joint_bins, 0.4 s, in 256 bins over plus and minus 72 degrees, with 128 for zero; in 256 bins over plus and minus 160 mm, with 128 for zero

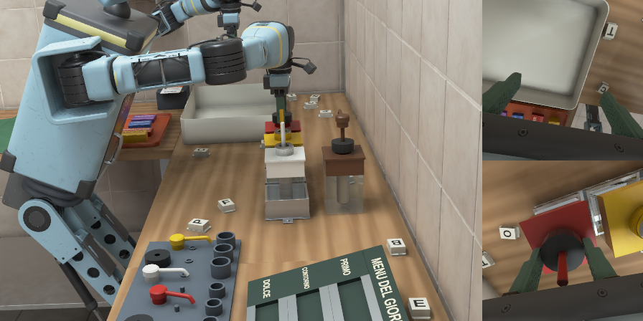R joints 120 11 -93 81 -84 89 -104, 521 -5 178, 0 0 -100, -10 -99 0, 54. L joints 123 78 -72 117 104 -112 41, 383 404 291, 0 0 -100, -2 -100 0, 110. Torso joints 425. Base. Camera 481 -1792 684, -4 94 -33, 100 2 -6

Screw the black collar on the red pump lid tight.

130 128 125 128 130 126 211 112 128 128 128 128 128 128 128 255 128 128 128 128
